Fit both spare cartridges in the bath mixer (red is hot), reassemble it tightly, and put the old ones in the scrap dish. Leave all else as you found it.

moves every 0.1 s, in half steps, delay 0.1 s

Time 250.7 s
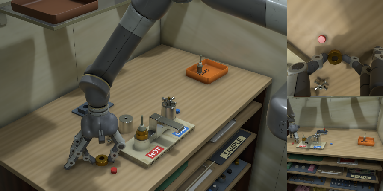C530 R469707509500600500401500488040t500467675i530607671m500530678r470594676e527559493

Rt500494500i500507495m500506500r500517491
Rt500494501i500513490m500506501r500517490
R502490500r500516489
R502472500i500506495r500513490
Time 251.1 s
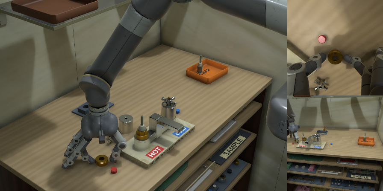C530 R469706508500600500401500488051t500461676i530618663m500536678r470614665e527559493

R511444505507494505500t500501500i500505496m500499500r500510492
R525418508518488512500i500506495r500506495
R542408512527482516500t500511500m500489500
R555414518533478520500t500513500m500487500
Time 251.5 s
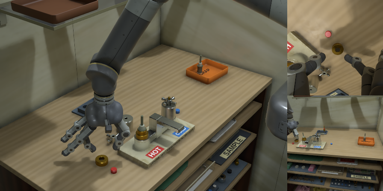C530 R472693510493599508402495482051t500462676i530622659m500536678r470624657e530546489

R555430520533478518500t500513500m500488500
R549446517530482512500t500507498i500499500m500490497r500498501
R543456516528486510500t500502500i500500499m500498500r500499500
R543458516526486510500t500507498i500499501m500490497r500499501
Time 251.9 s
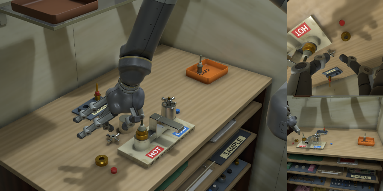C530 R484679515478593528407489465023t500475675i530623658m500521677r470623658e535527470

R549456519528486510500t500516495i500496504m500477491r500497503
R554458523529486508500t500503499i500501500m500496499r500501500e502508387
R552464523529486508500t500496502m500509504e501518405
R554476527527488508500m500515506r500502498
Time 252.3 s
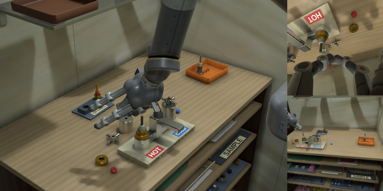C530 R494669519467584542412489453003t500483673i530623659m500509674r470624658e537525446

R546492524521492505500t500495502
R526510514514496502500
R509516507510498501500r500504496
R502512502r500505496
